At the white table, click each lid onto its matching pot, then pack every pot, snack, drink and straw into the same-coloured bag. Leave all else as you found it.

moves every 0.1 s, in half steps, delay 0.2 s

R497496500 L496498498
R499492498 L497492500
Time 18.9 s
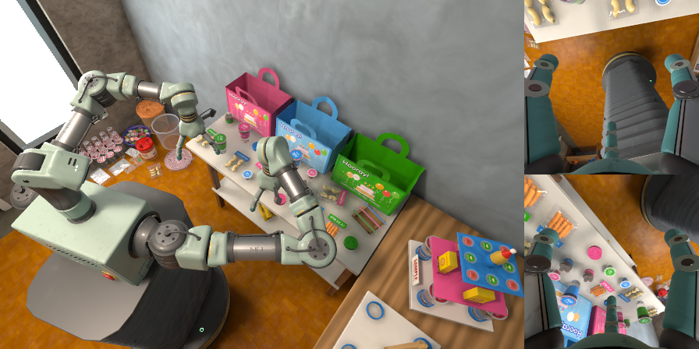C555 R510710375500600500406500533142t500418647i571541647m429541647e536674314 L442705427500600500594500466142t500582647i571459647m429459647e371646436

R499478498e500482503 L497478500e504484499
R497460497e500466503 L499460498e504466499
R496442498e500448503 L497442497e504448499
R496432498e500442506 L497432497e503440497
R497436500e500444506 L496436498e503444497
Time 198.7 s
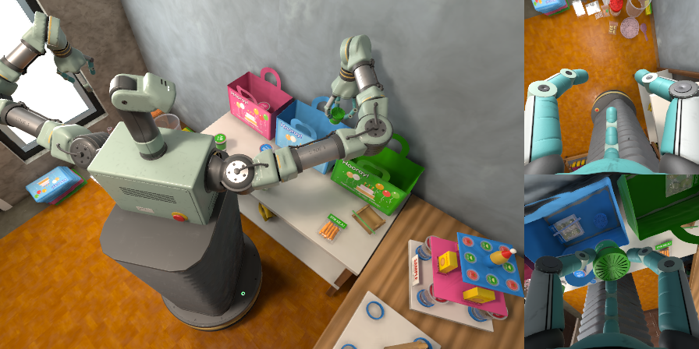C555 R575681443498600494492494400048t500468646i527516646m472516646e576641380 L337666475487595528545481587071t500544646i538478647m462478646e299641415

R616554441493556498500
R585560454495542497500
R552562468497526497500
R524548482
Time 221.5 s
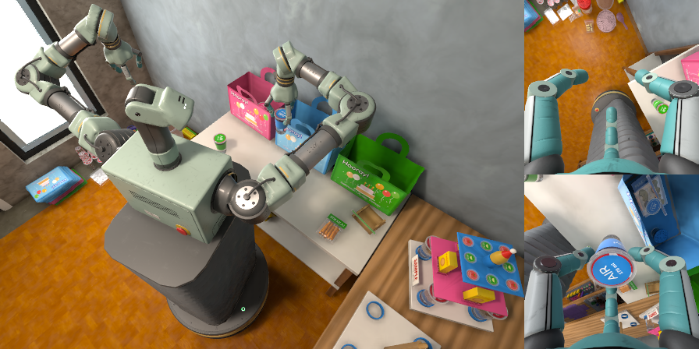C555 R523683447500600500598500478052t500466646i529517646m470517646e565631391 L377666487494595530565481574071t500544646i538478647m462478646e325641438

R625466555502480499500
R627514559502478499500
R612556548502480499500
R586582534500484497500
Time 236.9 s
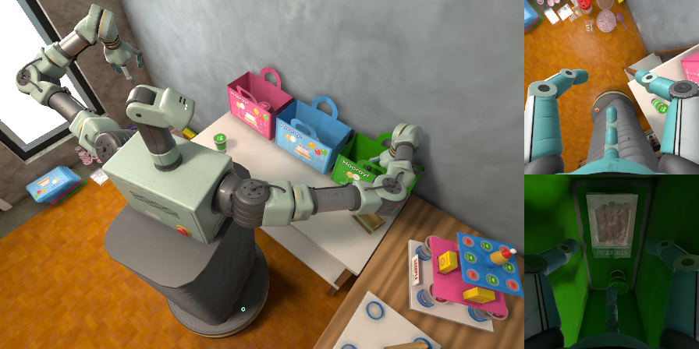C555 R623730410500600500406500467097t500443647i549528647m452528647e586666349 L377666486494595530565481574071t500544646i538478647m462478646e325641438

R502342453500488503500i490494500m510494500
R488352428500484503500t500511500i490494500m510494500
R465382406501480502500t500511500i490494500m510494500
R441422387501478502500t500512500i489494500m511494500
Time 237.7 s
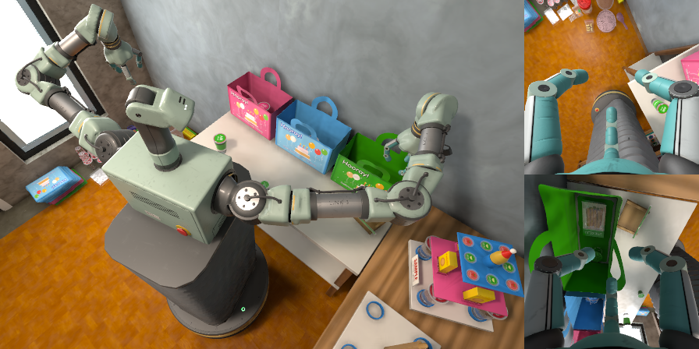C555 R615687390500600501411500454049t500468647i529516647m472516647e586648328 L377666486494595530565481574071t500544646i538478647m462478646e325641438

R456646438500492500500t500504500i497498500m503498500
R465650448500494500500t500503499i497498499m503498499
R472646458500494500500t500505499i494497498m506497498
R479636467500494500500t500501500i499500500m501500500
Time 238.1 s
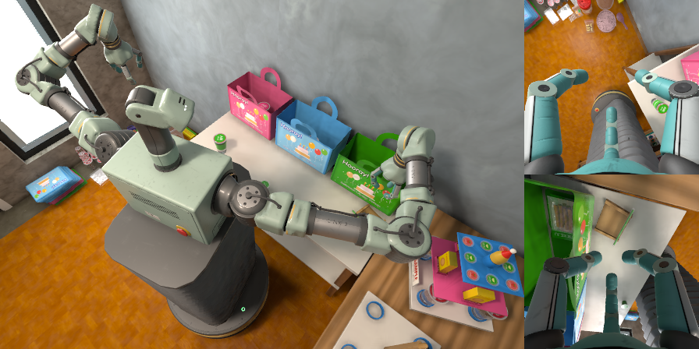C555 R606706377500600500415500447031t500477646i521512646m479512646e583656311 L377666486494595530565481574071t500544646i538478647m462478646e326641438

R485616476500494500500t500503499i496498499m504498499
R490594482t500498501i501500501m499500501
R494564490t500502500i498499500m502499500
R498534494502498499500t500498501i501501501m498501501
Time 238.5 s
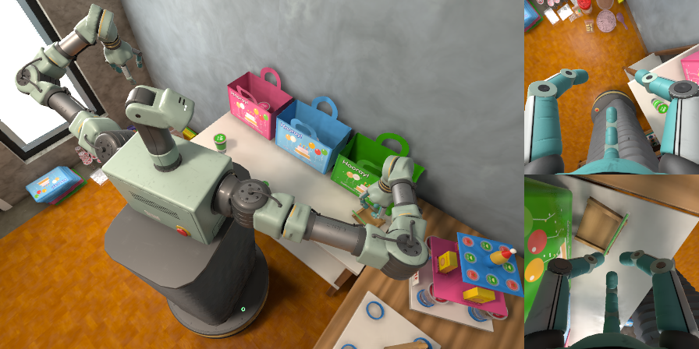C555 R602732371500600499417499444023t500481646i517510645m483510645e581659305 L377666486494595530565481574071t500544646i538478647m462478646e326641438

hold
hold
hold
hold
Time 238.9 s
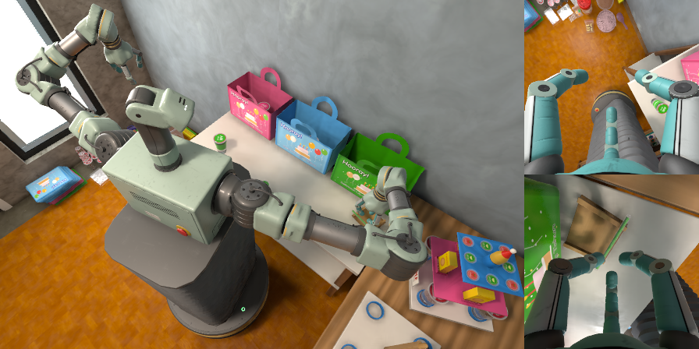C555 R601738370500600500418500443025t500479646i518510646m482510646e581660305 L377666486494595530565481574071t500544646i538478647m462478646e326641438

R497522500
R494546502
R494564502
R496566501
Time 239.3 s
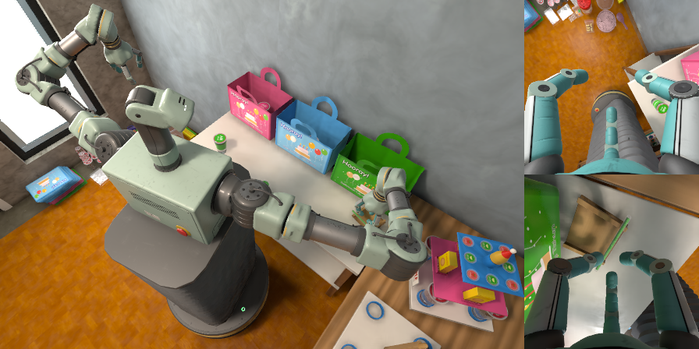C555 R601740370500600500418500443026t500479646i518511646m482511646e581660305 L377666486494595530565481574071t500544646i538478647m462478646e326641438

R497554500
R499542498
R499522498
R499510498t500504500i497498500m503498500
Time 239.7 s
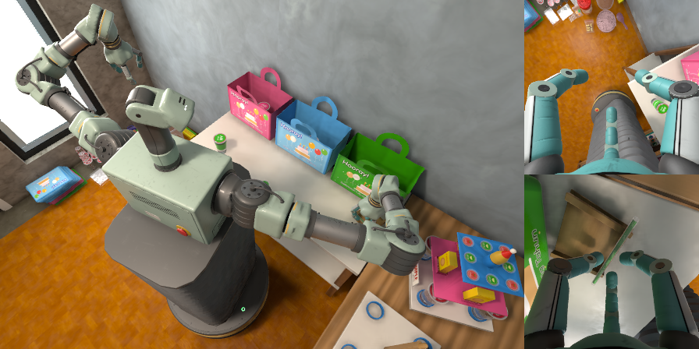C555 R601751370500600500418500443026t500479646i518511646m482511646e582662309 L377666486494595530565481574071t500544646i538478647m462478646e326641438

Rt500505500
R499500498t500505500i496498500m504498500
Rt500505500i496498500m504498500
Rt500505500i496498500m504498500
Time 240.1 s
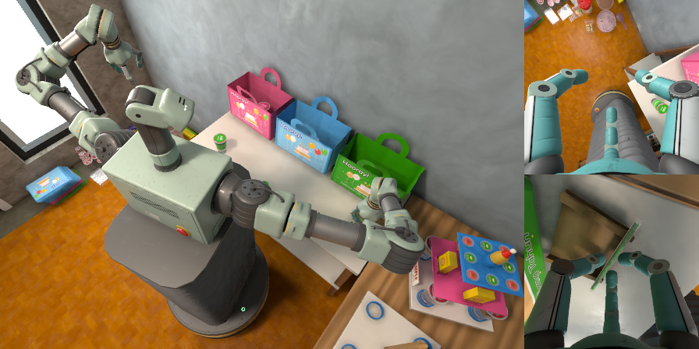C555 R601753370500600500418500443020t500483647i516509646m484509646e583663310 L377666486494595530565481574071t500544646i538478647m462478646e326641438

Rt500505500i496497500m504498500
Rt500500499i496497500m504497500
R499498498t500499500i501500500m504497500
Rm505497500
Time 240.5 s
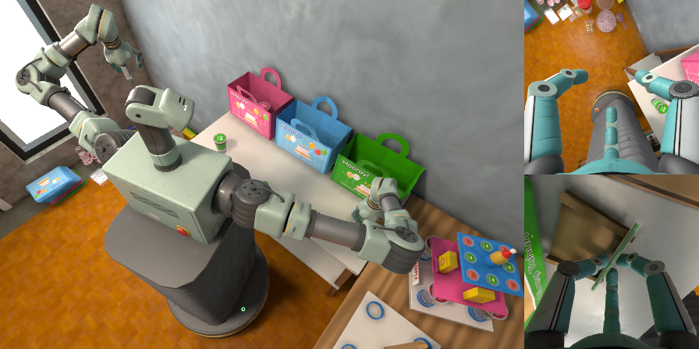C555 R601753370500600500418500443012t500487647i512508647m488508647e583663310 L377666486494595530565481574071t500544646i538478647m462478646e326641438

Rt500501499i498498499m501499499
Rt500505497i493496497m504497497
Rt500506497i492495497
Ri496497498m503497498
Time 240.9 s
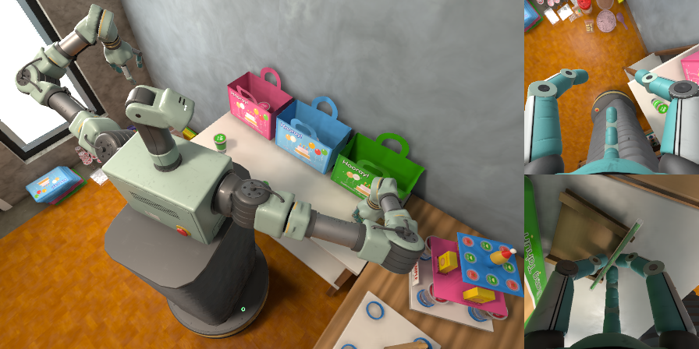C555 R601753370500600500418500443010t500485647i511507647m491506647e583663310 L377666486494595530565481574071t500544646i538478647m462478646e326641438

R499480498i499497499
R500450500i500497500m501496499
R503412503500496500500t500504499i497497498m503497498
R507380508500490500500
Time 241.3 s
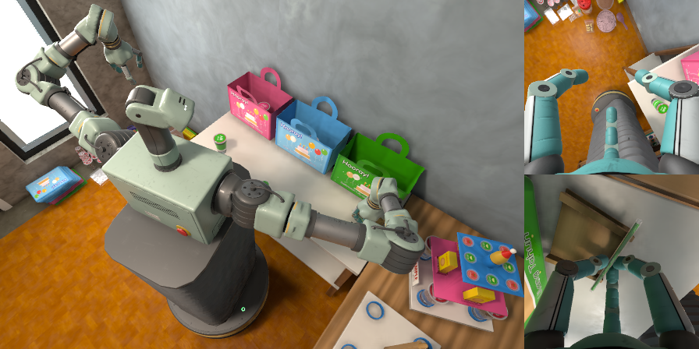C555 R601751370500600500418500443005t500487646i508506645m492506646e583662309 L377666486494595530565481574071t500544646i538478647m462478646e326641438

R512360511500484500500
R515350517500478500500
R517348520501476502500
R521348524498474501500
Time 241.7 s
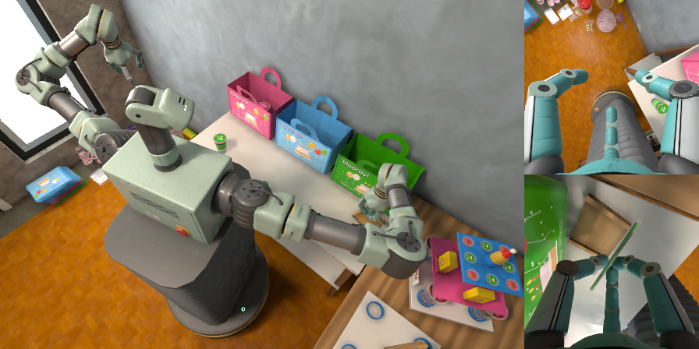C555 R602733372500600500421500438005t500486647i507505645m493505645e582660306 L377666486494595530565481574071t500544646i538478647m462478646e326641438

R524350530498472501500
R525352537498470501500e517468559 Le501502502
R528358550500468500500
R536366565500466500500
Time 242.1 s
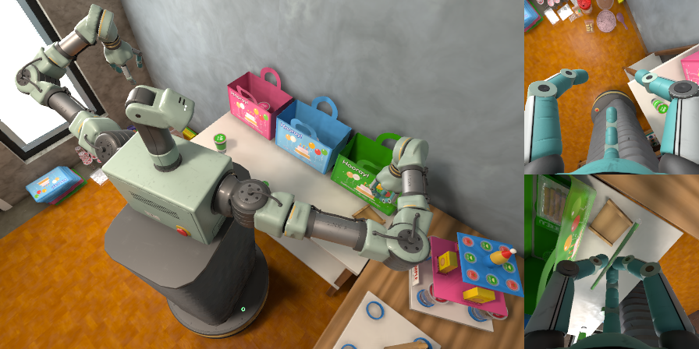C555 R607706377500600500433500426004t500486647i507505645m493505645e583656311 L377666486494595530565481574071t500544646i538478647m462478646e326641438

R544390584500466500500
R553432603500470500500t500505497i499498499m501498499
R554476607500474500500
R549516598499480498500
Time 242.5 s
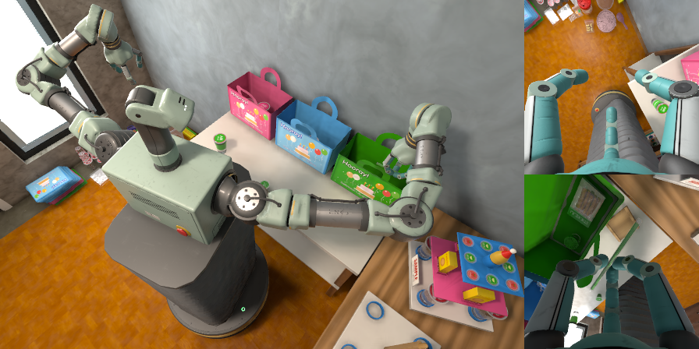C555 R613688387500600500446500416004t500486647i507505645m493505645e586650322 L377666486494595530565481574071t500544646i538478647m462478646e326641438

R536542572499486498500
R521552542
R509544519502496499500
R501526504
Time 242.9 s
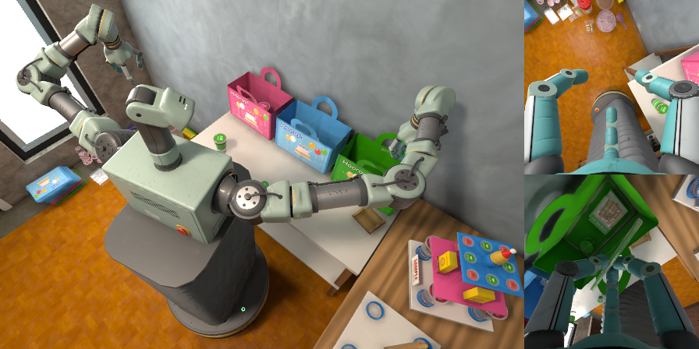C555 R621691403499600499456499410005t500487646i507506645m493506645e586646342 L377666487494595530565481574071t500544646i538478647m462478646e326641438

hold
hold
R499498498
hold
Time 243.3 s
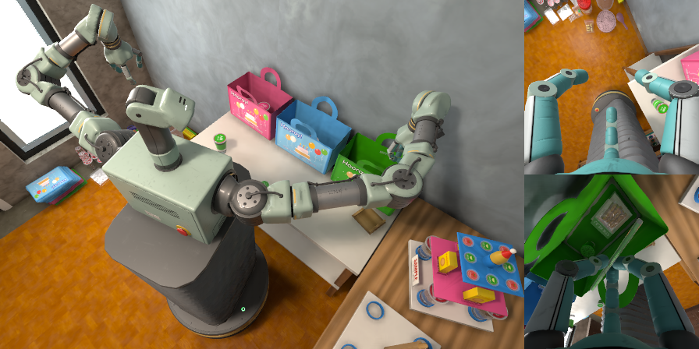C555 R622696404500600500457500410005t500487646i507506645m493506645e587649344 L377666486494595530565481574071t500544646i538478647m462478646e325642438

R500504497
R505532493500496500500
R511568488500492500500
R512610487500492500500
R511638488502494499500
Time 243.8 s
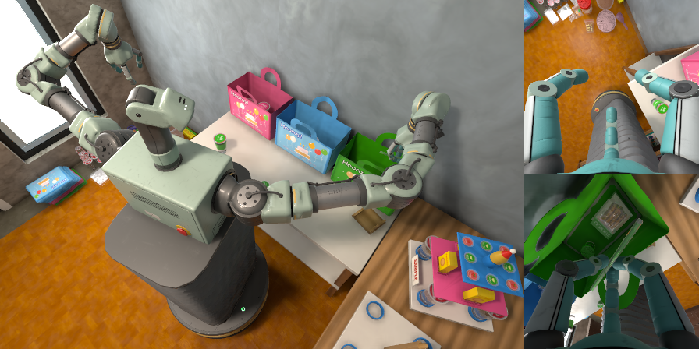C555 R622697404500600500457500410005t500487646i507506645m493506645e587649344 L377666486494595530565481574071t500544646i538478647m462478646e325642438

R508652491502496499500
R502652493
R499636496
R497616497
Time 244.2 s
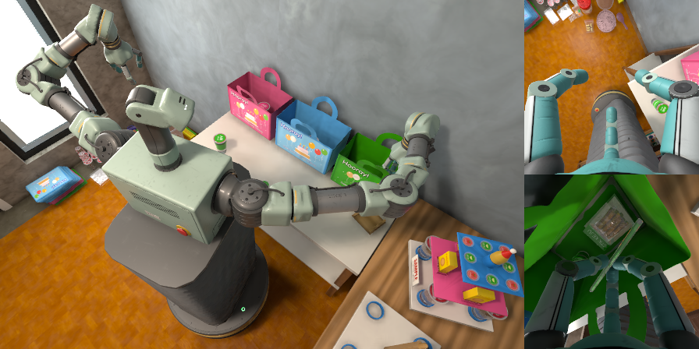C555 R624718402500600500461500408005t500487646i507506645m493506645e587659342 L377666486494595530565481574071t500544646i538478647m462478646e325642438

R499586498
R499560498t500503499m501498499
R497532500t500501500i500499500m500499500
R499514498t500499500i501500500m499500500
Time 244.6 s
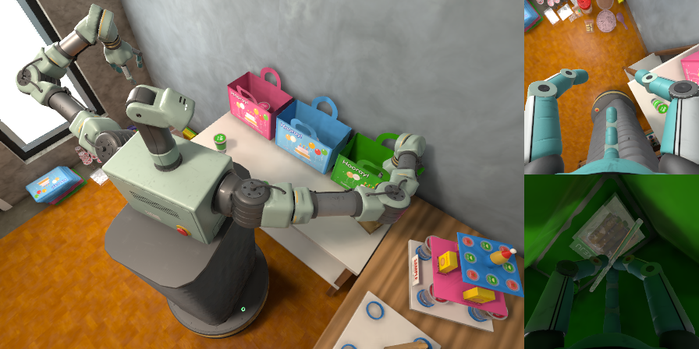C555 R624739402500600500461500408005t500487646i507506645m493506645e587668343 L377666486494595530565481574071t500544646i538478647m462478646e325642438

R499504498500500500500t500498500i502501500m498501500
Rt500497499i503502500m497502500
hold
hold
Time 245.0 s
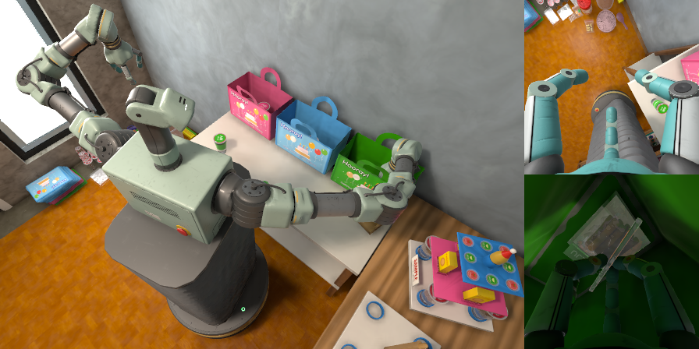C555 R624743402500600500461500408007t500485646i508506645m492506645e586670344 L377666486494595530565481574071t500544646i538478647m462478646e325642438

Ri504501501m496501501
Rt500500501i504501501m496501501
R497482497i504501501
R497450497
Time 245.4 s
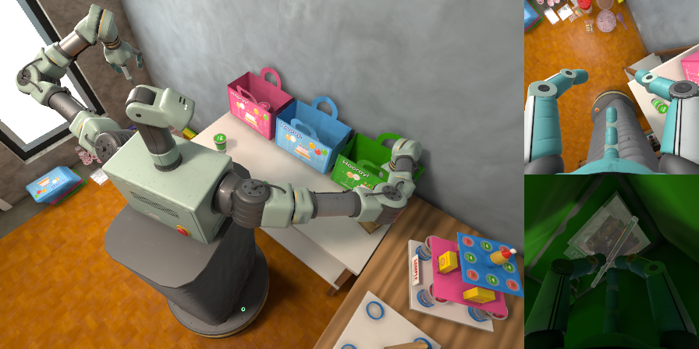C555 R624743402500600500461500408013t500483646i511508646m489508646e586670344 L377666486494595530565481574071t500544646i538478647m462478646e325642438

R499410498m499500500
R499372498m499500500
R497350500
R499338498
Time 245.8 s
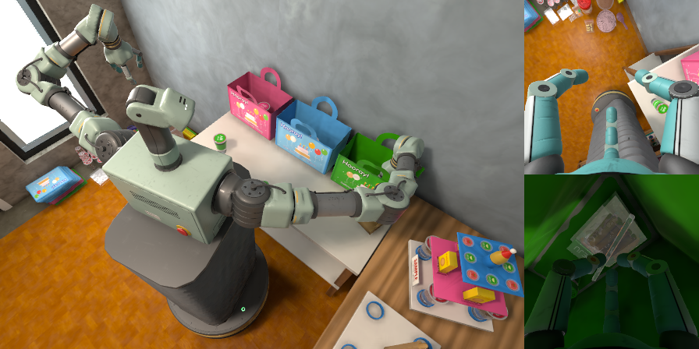C555 R624737402500600500461500408017t500483647i514509646m486508646e587667343 L377666486494595530565481574071t500544646i538478647m462478646e325642438

R491338508500502500500
R479342524498508501500
R455354537498512501500t500492500i507504500m493504500
R425370539498516501500t500484500i514508500m486508500
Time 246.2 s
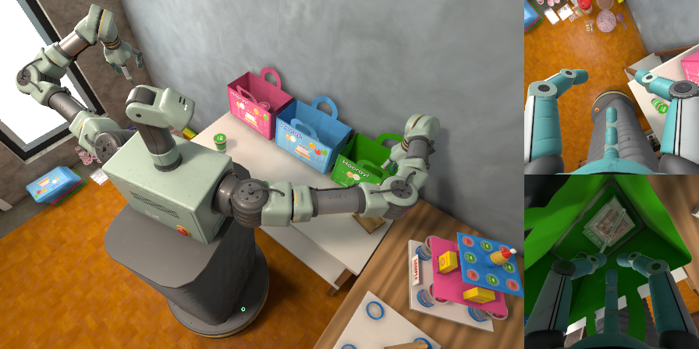C555 R624712402500600500461500408018t500483647i514509646m485508646e587657342 L377666486494595530565481574071t500544646i538478647m462478646e325641438

R395394531500516500500t500483500i515509500m485509500
R367424516500514500500i511506500
R351458500500510500500
R343492491498508501500
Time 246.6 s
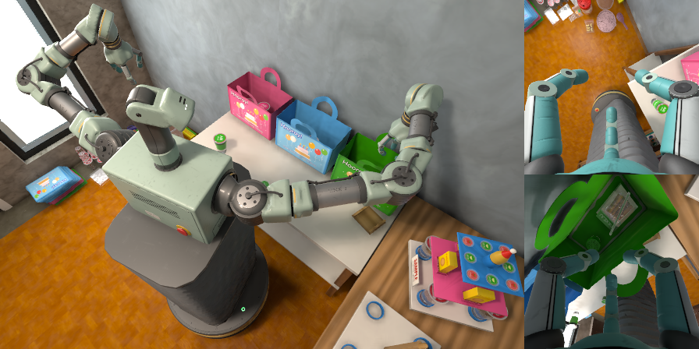C555 R611689409500600500453500412048t500467647i527516646m473516646e586645345 L377666487494595530565481574071t500544646i538478647m462478646e325641438

R343522491
R347548493
R352566495
R356578499
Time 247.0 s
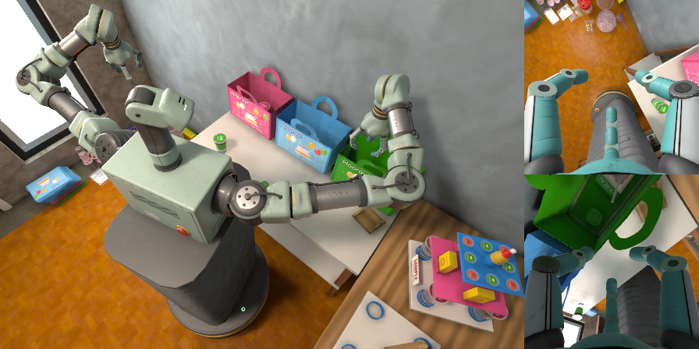C555 R589686409501600500450500414055t500464647i531518646m469518646e587647342 L377666486494595530565481574071t500544646i538478647m462478646e325642438

R358584499500502503500
R360586501
R362586501
R362586501501500502500
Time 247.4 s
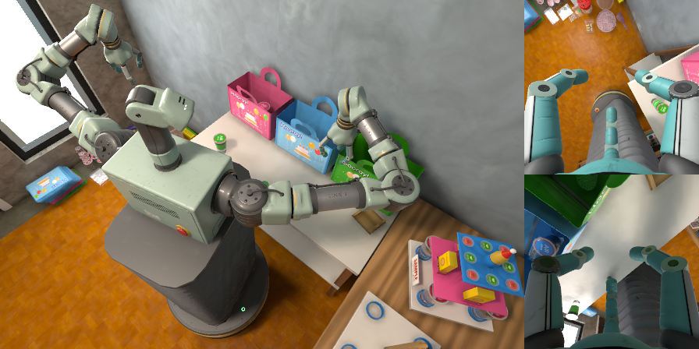C555 R566698410501600499449500414055t500464647i531518646m469518646e587654345 L377666487494595530565481574071t500544646i538478647m462478646e326641438

R362588501
R364588503
R364588503
R365586501
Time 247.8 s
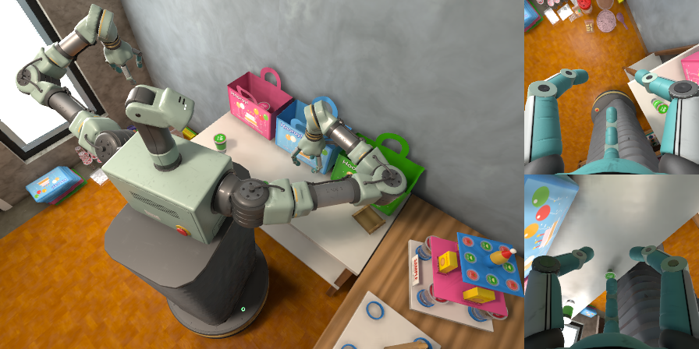C555 R543713411501600499449500414055t500464647i531518646m469518646e585664356 L377666487494595530565481574071t500544646i538478647m462478646e326641438

R372582500
R384574501
R402564501
R422550499
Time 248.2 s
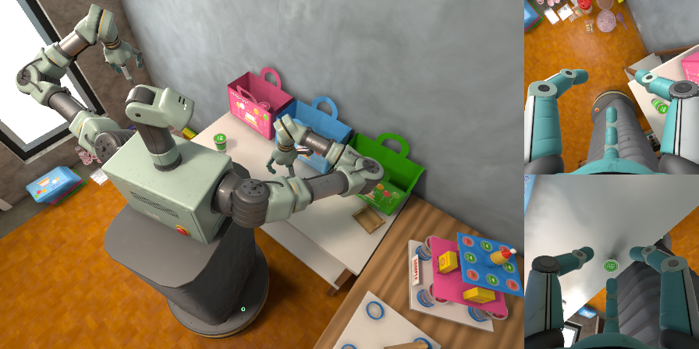C555 R521728412500600500449500414055t500464647i531518646m469518646e578677373 L377666487494595530565481574071t500544646i538478647m462478646e326641438

R445534498
R469518498
hold
hold
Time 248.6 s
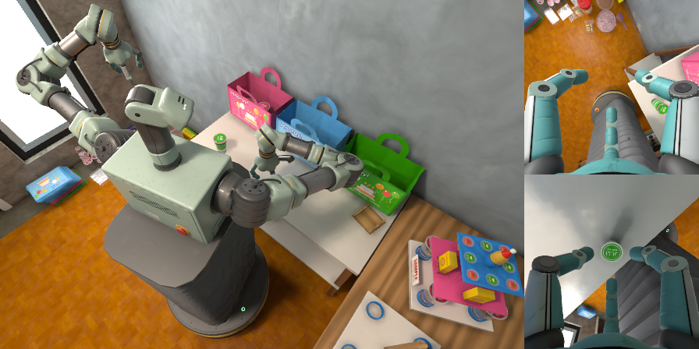C555 R506737413500600499449500414055t500464647i531518646m469518646e570686384 L376666487494595530565481574071t500544646i538478647m462478646e325641438

hold
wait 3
R503498497
hold
hold
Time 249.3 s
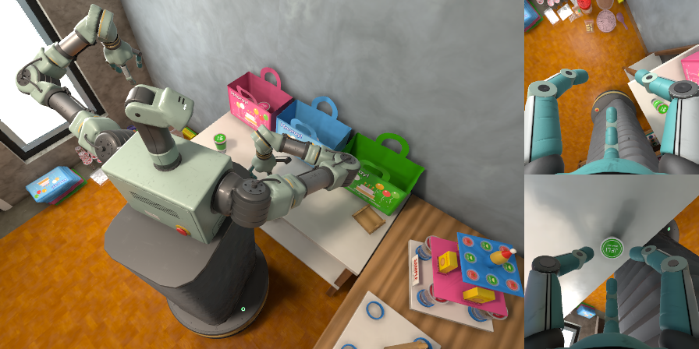C555 R505738413500600500449500414055t500464647i531518646m469518646e568687385 L377666487494595530565481574071t500544646i538478647m462478646e325641438

hold
R500522497
R500546497
R500564497
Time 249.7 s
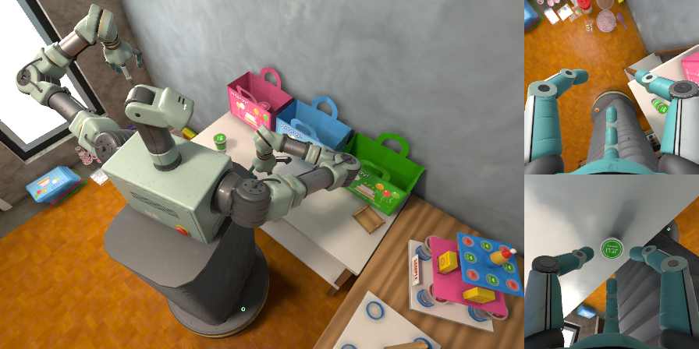C555 R505738413500600500449500414055t500464647i531518646m469518646e569687385 L377666487494595530565481574071t500544646i538478647m462478646e325641438

R500566497e497526487
R500554497
R500540497t500504500i497498500m503498500
R502524499t500512500i490494500m510494500
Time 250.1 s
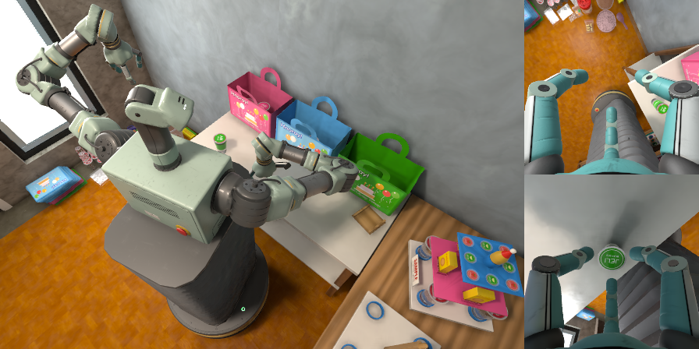C555 R505748413500600499449499414055t500464647i531518646m469518646e568692383 L377666487494595530565481574071t500544646i538478647m462478646e325641438

Rt500512500i490494500
Rt500502499i497498499m503498499
Rt500505498i494496498m506496498
Rt500501500i499499500m501499500
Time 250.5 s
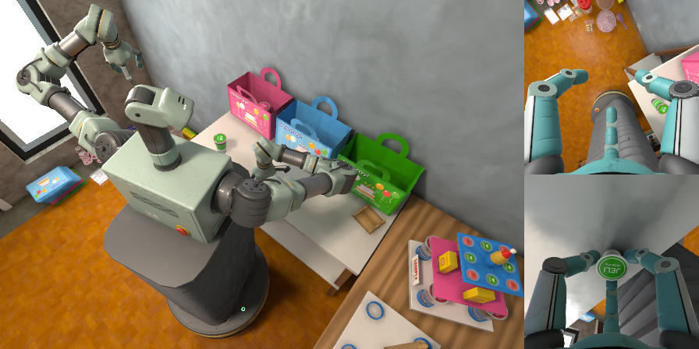C555 R505753413500600500449500414035t500475647i523513647m477513646e568694382 L376666487494595530565481574071t500544646i538478647m462478646e325642438

R500498497t500505499i495497499m505497499
Ri495498499
Rt500504499
R503480497
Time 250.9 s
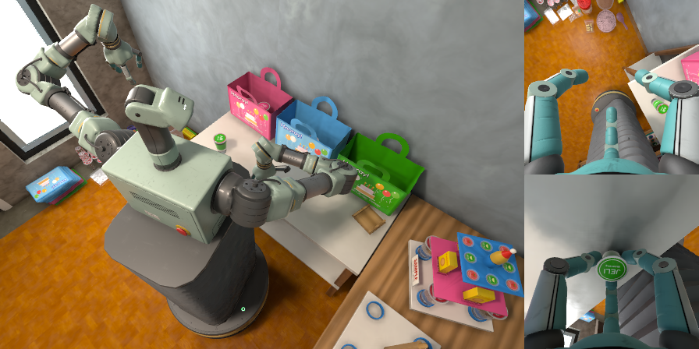C555 R505753413500600500449500414031t500477646i521512646m479512646e568694381 L377666487494595530565481574071t500544646i538478647m462478646e326641438

R511448498500504500500
R531414499500512500500i496497498m504498498
R562392498500524500500
R591384500500534500500
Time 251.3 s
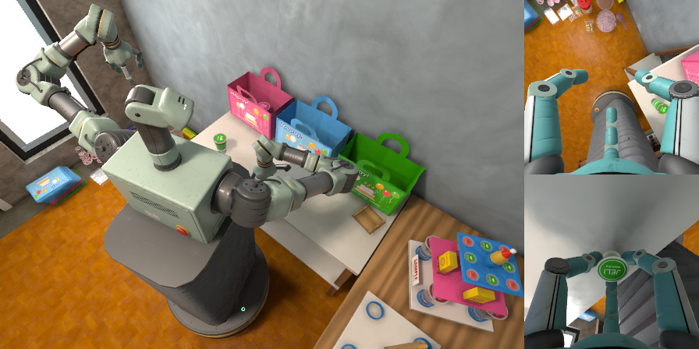C555 R506749413500600500448500415031t500477646i520512646m479512646e568692382 L377666487494595530565481574071t500544646i538478647m462478646e326642438

R613386499500542500500
R625392500500548500500
R630398500500550500500
R632400501500550500500
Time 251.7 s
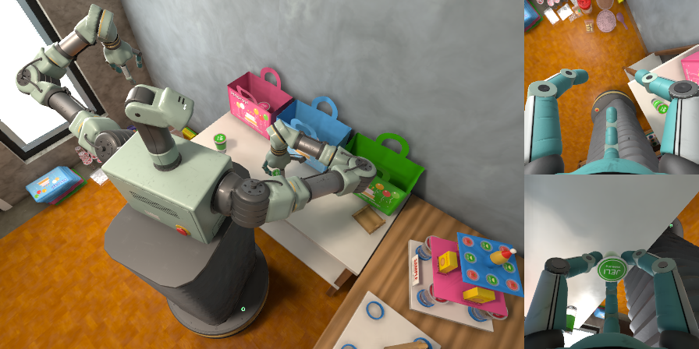C555 R520730413500600500432500426030t500477646i520512646m479512645e576680375 L377666487494595530565481574071t500544646i538478647m462478646e326641438

R635402502500550500500
R635402502500552500500
R636404500500552500500
R635404499500552500500
